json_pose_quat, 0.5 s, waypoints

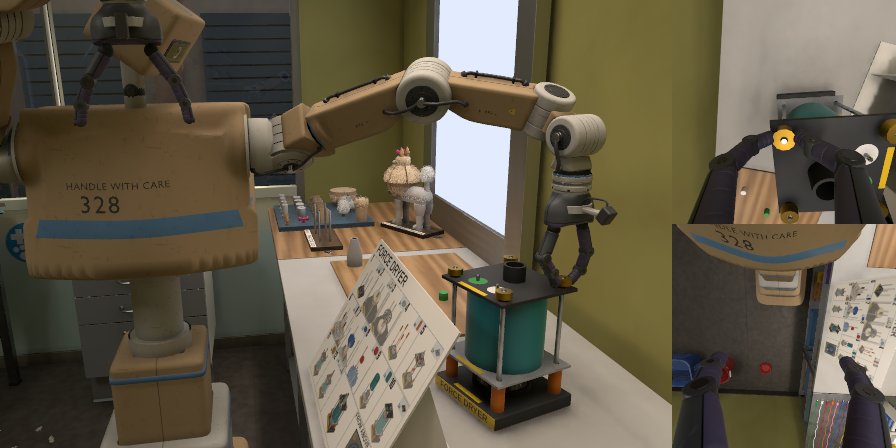R 281 46 524, 0 0 -100, 0 100 0, 126, tips 0 -74 146, 0 74 147. L 322 709 240, 0 0 -100, 24 -97 0, 18, tips 0 18 144, 0 -17 145. Base. Camera 1141 190 576, -95 16 -26, 17 99 -2
{"right": {"position": [0.281, 0.046, 0.524], "rotation": [0.001, 0.000, 1.000, -0.001], "gripper": 0.126, "thumb": [0.000, -0.074, 0.146], "index": [0.000, 0.074, 0.147]}, "left": {"position": [0.322, 0.709, 0.240], "rotation": [0.002, -0.992, -0.123, 0.000], "gripper": 0.018, "thumb": [0.000, 0.018, 0.144], "index": [0.000, -0.017, 0.145]}, "base": [0.000, 0.000, 0.000]}

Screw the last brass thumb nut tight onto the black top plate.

{"right": {"position": [0.282, 0.046, 0.524]}, "left": {"position": [0.323, 0.708, 0.241], "rotation": [0.002, -0.989, -0.149, 0.001], "gripper": 0.027, "thumb": [0.000, 0.023, 0.145], "index": [0.000, -0.023, 0.146]}}
